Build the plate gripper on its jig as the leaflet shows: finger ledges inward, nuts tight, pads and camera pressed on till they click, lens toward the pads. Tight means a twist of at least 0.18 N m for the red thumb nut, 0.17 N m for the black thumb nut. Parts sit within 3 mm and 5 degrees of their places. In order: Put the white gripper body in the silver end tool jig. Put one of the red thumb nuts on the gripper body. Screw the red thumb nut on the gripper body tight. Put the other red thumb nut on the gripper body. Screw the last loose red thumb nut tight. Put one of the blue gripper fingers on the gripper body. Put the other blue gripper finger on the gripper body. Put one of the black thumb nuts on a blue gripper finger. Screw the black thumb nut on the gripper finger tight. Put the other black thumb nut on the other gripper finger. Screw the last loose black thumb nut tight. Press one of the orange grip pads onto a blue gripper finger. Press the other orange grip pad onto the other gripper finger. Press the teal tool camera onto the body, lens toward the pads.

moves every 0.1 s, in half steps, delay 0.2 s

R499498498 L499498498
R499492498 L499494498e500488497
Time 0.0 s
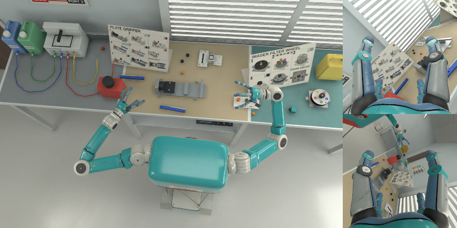C571 R567877407400508503500464593126t500427623i572500623m500572623r428500623e630919349 L419881410558507581581489443126t500573623i573500623m500427623r427500623e352892306

R500482497e491494504 L499482498e500484500
R502468499e486484508 L500468497e499488506
R500458500e488470507 L499456498e500498510
R499446498e490460507 L499446498e500502517
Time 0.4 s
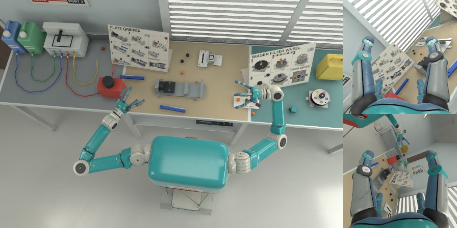C571 R567874407400508503500464593126t500427623i572500623m500572623r428500623e628917350 L419878409558507581581489443126t500573623i573500623m500427623r427500623e352890306

R499446498e490460507 L500446500e502500519
R500452500e492460506 L500452500e502494516
R500456500e494462502 L500456500e504490512
R500454497e494460502 L499454498e504488512
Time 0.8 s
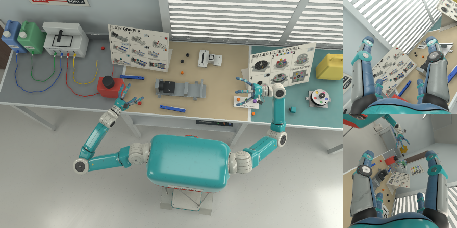C571 R567863407400508503500464593126t500427623i572500623m500572623r428500623e626908352 L419867409558507581581489443126t500573623i573500623m500427623r427500623e353889310

R500454497e494462502 L499454498e504486512
R500458500e494462502 L500458500e506484511
R500454500e494460502 L500454500e504482512
R500456500e494462502 L500456497e504480509
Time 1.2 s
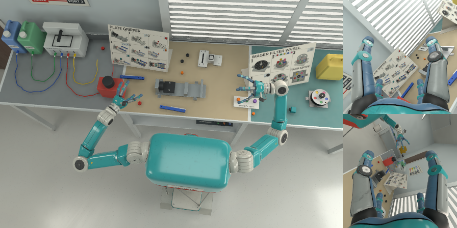C571 R567853407400508503500464593126t500427623i572500623m500572623r428500623e625899352 L419858410558507581581489443126t500573623i573500623m500427623r427500623e354886312

R499462498e494466502 L500462497e505480506
R499470498e493472498 L500468500e507482502
R502482499e493484498 L500482500e504488499
R502494499
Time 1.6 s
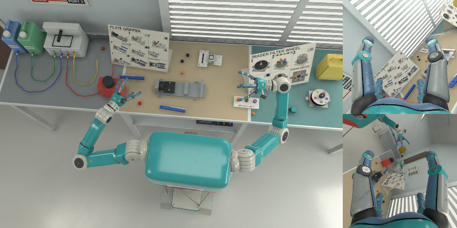C571 R567845407400508503500464593126t500427623i572500623m500572623r428500623e624892353 L419849410558507581581489443126t500573623i573500623m500427623r427500623e355882314

hold
hold
hold
R499496498
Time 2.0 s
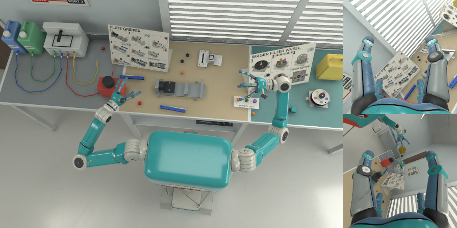C571 R567845407400508503500464593126t500427623i572500623m500572623r428500623e623891353 L419849410558507581581489443126t500573623i573500623m500427623r427500623e355881314

B500500498
B500500493
B500500486
B500500478
R501496494 B501499471
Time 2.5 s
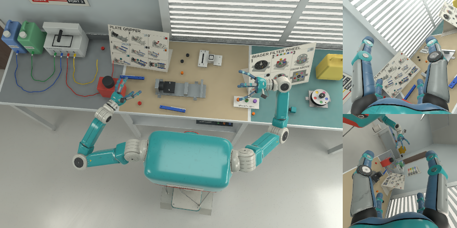C571 R568845406400508504501464593126t500427623i572500623m500572623r428500623e624891351 L420849411559507581581489442126t500573623i573500623m500427623r427500623e355881316

B501498465
L502498503 B501498459
B501497452
B501496447
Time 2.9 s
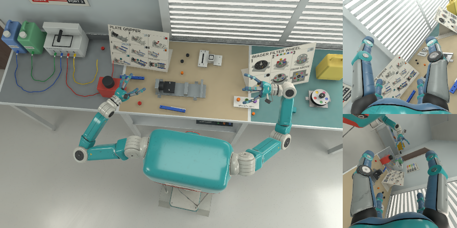C571 R576845400401508512509464593126t500427623i572500623m500572623r428500623e626891339 L429849417566507575575489435126t500573623i573500623m500427623r427500623e355881331

R502498499 B501495443
B501494438
L502498499 B501492433
B502490430
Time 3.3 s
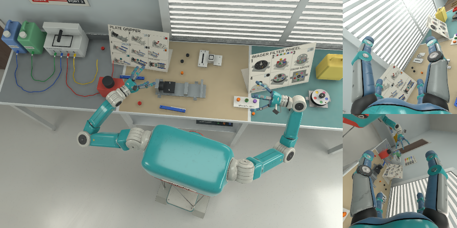C571 R588845387404508528523463590126t500427623i572500623m500572623r428500623e628891318 L446849428577507564564489424126t500573623i573500623m500427623r427500623e360881355

B502489427
B503487423
R500498497 L500496500 B504485422
B504483419
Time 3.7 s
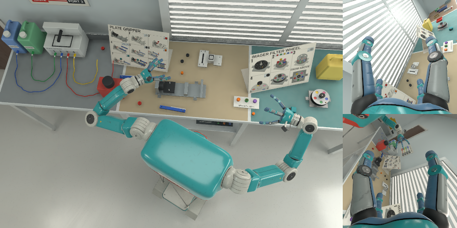C571 R601845368412508548542463583126t500427623i572500623m500572623r428500623e625891291 L470849437588507546547489412126t500573623i573500623m500427623r427500623e371881385

L503498500 B504482421
B505480420
B505478423
B504476428
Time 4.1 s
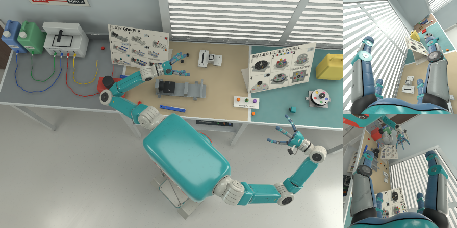C571 R611845341427508568562463570126t500427623i572500623m500572623r428500623e615891260 L503849442597507522523489403126t500573623i573500623m500427623r427500623e395881418

B504474430
B503472428
B504470434
B503468436
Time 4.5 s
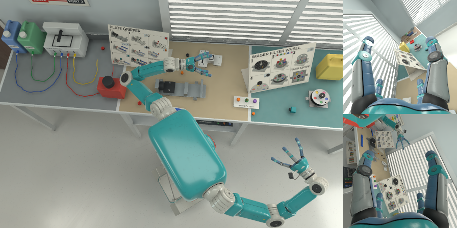C571 R615845314447508585577463552126t500427623i572500623m500572623r428500623e599891235 L536849439600507496497489401126t500573623i573500623m500427623r427500623e424881443

B503466440
B502464447
R502498499 B501462453
B501461457
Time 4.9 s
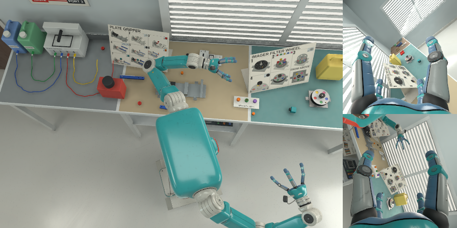C571 R613845289468508595587463532126t500427623i572500623m500572623r428500623e579891217 L565849429596507473474489404126t500573623i573500623m500427623r427500623e457881459

L497498502 B500459461
Le494494499 B499457467
B498456468
B498455473
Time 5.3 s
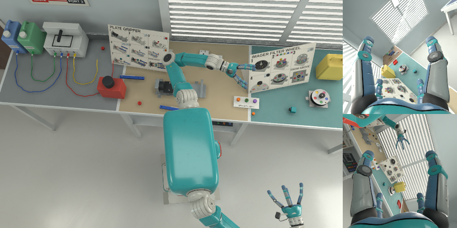C571 R609845272484508598591464517126t500427623i572500623m500572623r428500623e564891207 L585849418590507458459489410126t500573623i573500623m500427623r427500623e482880466

Le494492502 B498454479
R501498502 B497453486
B496452492
L493496500e494494502 B496451491
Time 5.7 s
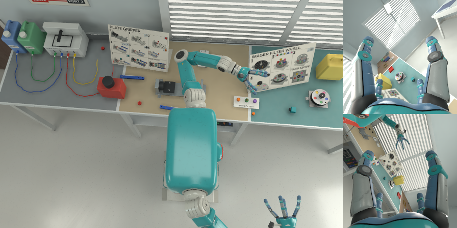C571 R605845262495508600593464507126t500427623i572500623m500572623r428500623e555891203 L597849410585507448449489415126t500573623i573500623m500427623r427500623e495879468

B496451490
B490451491
B478451490
B463454475
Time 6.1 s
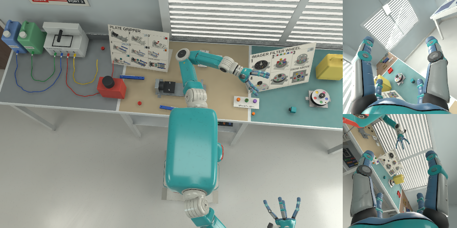C571 R605845262495508600593464508126t500427623i572500623m500572623r428500623e556891203 L596849410585507449450489414126t500573623i573500623m500427623r427500623e491878468

B453455469
R492496499 B448457465
L500498500e506508498 B449458464
B454458464
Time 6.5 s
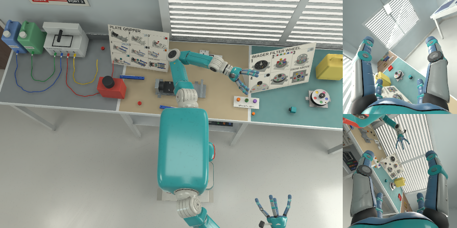C571 R589845264494508599593463509126t500427623i572500623m500572623r428500623e537891204 L578849411586507450450489414126t500573623i573500623m500427623r427500623e474878468

B467458466
B482458468
hold
hold
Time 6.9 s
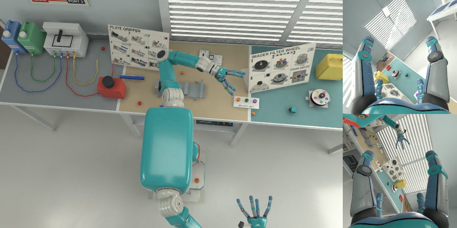C571 R571844263496508600593463507126t500427623i572500623m500572623r428500623e521891203 L563849411585507448449489415126t500573623i573500623m500427623r427500623e465879469

hold
L488496507
hold
hold
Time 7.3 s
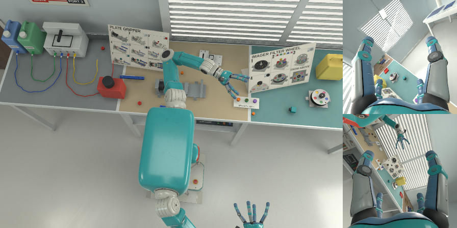C571 R569845258500508600593464503126t500427623i572500623m500572623r428500623e516891201 L568849406582507444445489417126t500573623i573500623m500427623r427500623e470879469

R504500499
hold
Le497494502
B500500500
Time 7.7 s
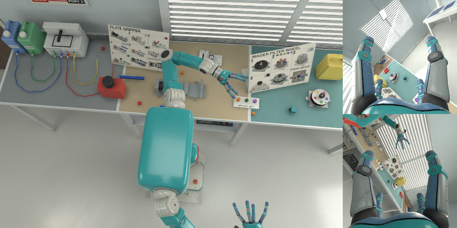C571 R569845258500508600593464502126t500427623i572500623m500572623r428500623e516891201 L569849406582507444445489417126t500573623i573500623m500427623r427500623e470879469

hold
L501498502t500497500i496500500m500504500r504500500
L506490515496496508500t500488500i488500500m500512500r512500500
L514482529490492517500t500488500i488500500m500512500r512500500
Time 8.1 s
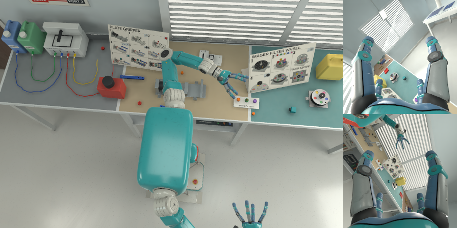C571 R569845257501508600593464502126t500427623i572500623m500572623r428500623e516891201 L568849406582507444445489418126t500573623i573500623m500427623r427500623e470878469

L526496548482482533500t500490500i489500500m500511500r511500500
L532518566475470549500t500494500i489500500m500511500r511500500
L530536583465456559500t500495500i489500500m500511500r511500500
R498498501 L525548594457446563500t500495500i489500500m500511500r511500500
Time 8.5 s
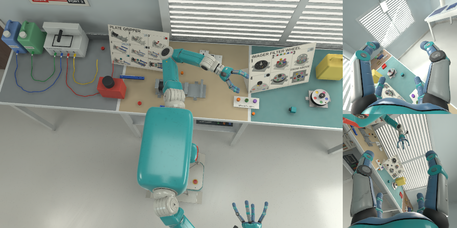C571 R569845258501508600593464502126t500427623i572500623m500572623r428500623e516891201 L573849414585518451457471415104t500559623i558500623m500442624r442500624e472872471

L517554600452436556500t500494500i489500500m500511500r511500500
L512554606451428552500t500493500i496500500m500504500r504500500
L504550608450424543500t500492500i495500500m500505500r505500500
L496548608449422536500t500491500e493484500
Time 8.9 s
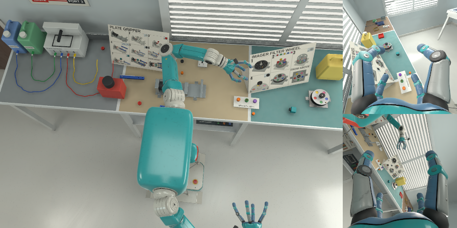C571 R569845258501508600593464502126t500427623i572500623m500572623r428500623e516891201 L578861435587544477513436424084t500552624i545500624m500455624r455500624e470866472

L489548611450420530500t500497500i490500499m500510499r510500499
L482550609452420526500i499500500m500501500r501500500
L475556604451420525500t500494499i493500499m500507499r507500499
L469558598451424525500t500497500i503500500m500497500r497500500
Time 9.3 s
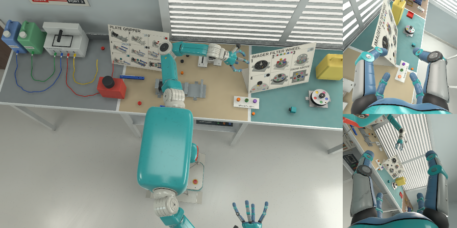C571 R569845258501508600593463502126t500427623i572500623m500572623r428500623e515891201 L576872460577563506563426475070t500544624i539500623m500461623r461500623e469864472

L463562593454428525500t500498500e496494501
L455568589455430527500
L449570586456432528500
L449572579460434530500
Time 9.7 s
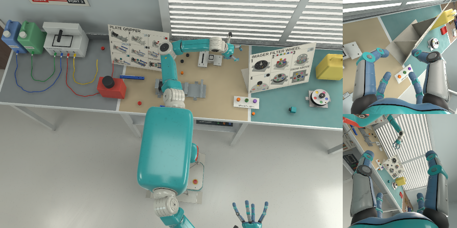C571 R569845258501508600593464502126t500427623i572500623m500572623r428500623e516891201 L568887481556581518571442539068t500541623i540500623m500460623r460500623e469863472

L445574577462434533500
L443574573465438534500
L443576571472444533500
L448578567477450532500
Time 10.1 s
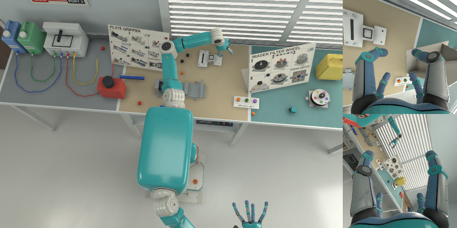C571 R569845258501508600593463502126t500427623i572500623m500572623r428500623e516891201 L556903498527595512549475583069t500541623i541500623m500459623r459500623e473862473

L461572555484462525500
L473566543490474517500
L483552530496486511500
L491542522499492506500
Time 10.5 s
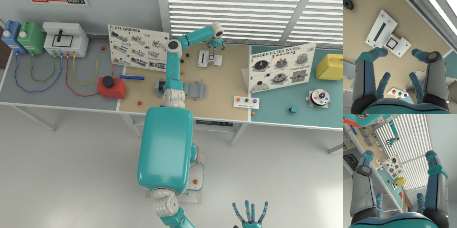C571 R569845258501508600593464502126t500427623i572500623m500572623r428500623e516891201 L545920511504600501521498598069t500541623i542500623m500459623r459500623e482863473

L500522510
L501506502500500500500
hold
hold
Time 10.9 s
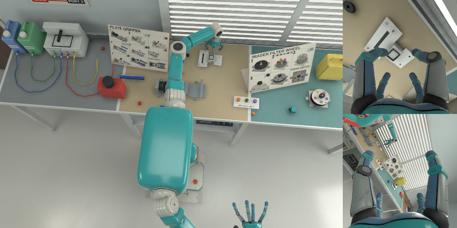C571 R569845258501508600593464502126t500427623i572500623m500572623r428500623e516891201 L543928515500600500516500599069t500541623i542500623m500459623r459500623e485866473

R497496500
hold
hold
hold
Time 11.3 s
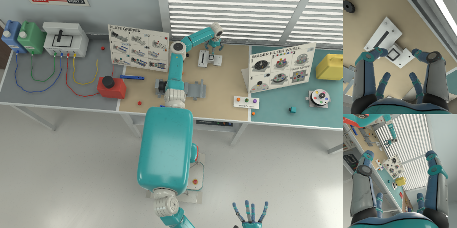C571 R569845258500508600593464502126t500427623i572500623m500572623r428500623e516891201 L543928515500600500516500599069t500541623i542500623m500459623r459500623e485866473

hold
hold
L497496500
hold
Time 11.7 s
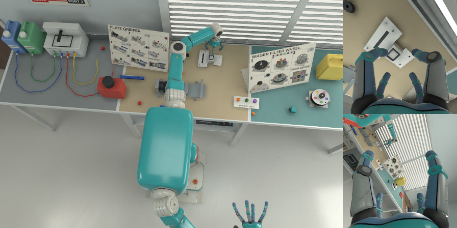C571 R569845258500508600593464502126t500427623i572500623m500572623r428500623e516891201 L543928515500600500516500599069t500541623i542500623m500459623r459500623e485866473

L498496501
hold
hold
L495512494
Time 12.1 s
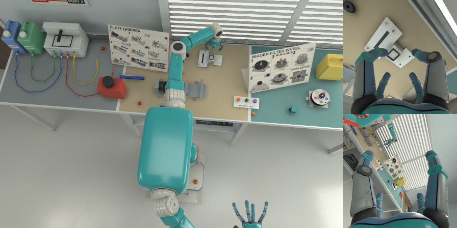C571 R569845258500508600593463502126t500427623i572500623m500572623r428500623e516891201 L543928515500600500516500599069t500541623i542500623m500459623r459500623e485866473

L492526486
L488538481
L489544478500498500500
L490550483
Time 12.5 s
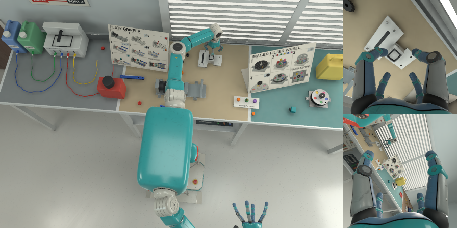C571 R569845258500508600593464502126t500427623i572500623m500572623r428500623e516891201 L542932513500600500516500599069t500541623i542500623m500459623r459500623e483868472

L493552488
L498548494
L499540498
L498530501
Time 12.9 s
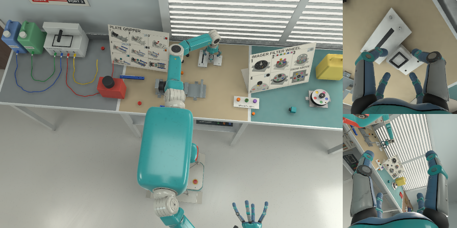C571 R569845258500508600593464502126t500427623i572500623m500572623r428500623e516891201 L540943509500600500515500599069t500541623i542500623m500459623r459500623e481873471

L498520501
hold
L499500498
hold
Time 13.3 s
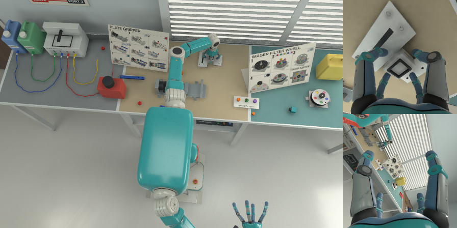C571 R569845258500508600593464502126t500427623i572500623m500572623r428500623e516891201 L540949509500600500515500599069t500541623i542500623m500459623r459500623e483876470

hold
hold
Lt500495500i495500500m500505500r505500500
L499498498
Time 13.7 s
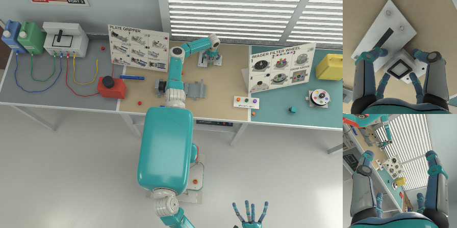C571 R569845258500508600593464502126t500427623i572500623m500572623r428500623e516891201 L540949509500600500515500599069t500541623i542500623m500459623r459500623e482876471

Lt500495500i495500500m500505500r505500500
Lt500494500i495500500m500505500r505500500
Lt500494500i495500500m500505500r505500500
Lt500494500i495500500m500505500r505500500
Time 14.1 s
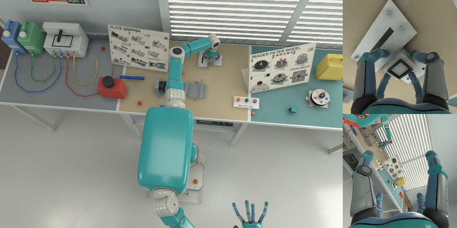C571 R569845258500508600593464502126t500427623i572500623m500572623r428500623e516891201 L540949509500600500515500599060t500536623i537500623m500463623r463500623e482876471

Lt500499500i495500500m500505500r505500500
Li495500500m500500499r505500500
Lt500500499i495500500r505500500
Li495500500r505500500
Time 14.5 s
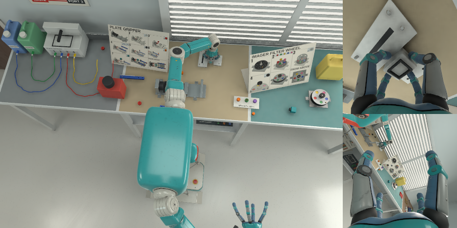C571 R569845258500508600593464502126t500427623i572500623m500572623r428500623e516891201 L540949509500600500515500599053t500533624i531500623m500466624r469500623e482876471

Li495500500r505500500
Li499500500r501500500
Lt500488497i485500494m500515496r515500494
Lt500477491i471500484m500530488r529500484
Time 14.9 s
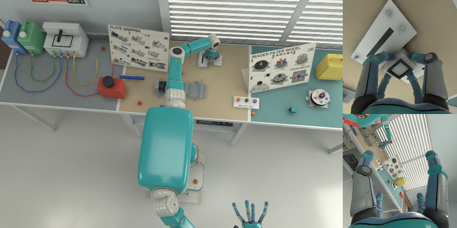C571 R569845258500508600593464502126t500427623i572500623m500572623r428500623e516891201 L540949509500600500515500599055t500534623i527500624m500465623r472500624e482876471

Lt500471486i463500475m500538480r538500475
Li464500477m500537481
Lt500473487r536500477
hold
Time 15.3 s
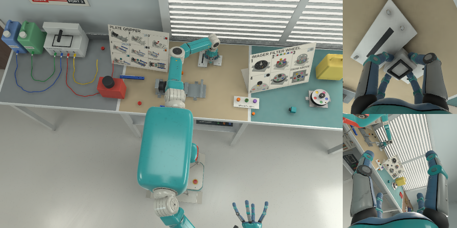C571 R569845258500508600593464502126t500427623i572500623m500572623r428500623e516891201 L540950509500600500515500599049t500531622i525500622m500468622r474500622e482876471

hold
L500494500
hold
hold
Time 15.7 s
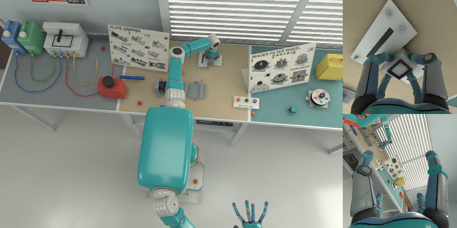C571 R569845258500508600593464502126t500427623i572500623m500572623r428500623e516891201 L540950509500600500515500599049t500531622i525500622m500468622r474500622e482876471

L498476497
L497456490500502500500
L501442474499508496500e473472508
L506434455500516490500e459472506
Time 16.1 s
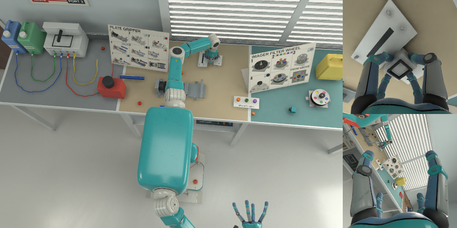C571 R569845258500508600593464502126t500427623i572500623m500572623r428500623e516891201 L540947509500600500515500599049t500531622i525500622m500468622r474500622e481874471

R499498498 L518434431500528483500
L532436413500538477500
L539446403502544473500
L546452398506546471500
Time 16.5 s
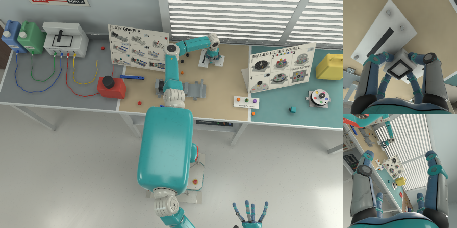C571 R569845258500508600593463502126t500427623i572500623m500572623r428500623e516891201 L544934497510600499531498595049t500531622i525500622m500468622r474500622e471868472

L549456395507548470500
L549460395510548470500
L550460394513548468500
L552460396515548466500
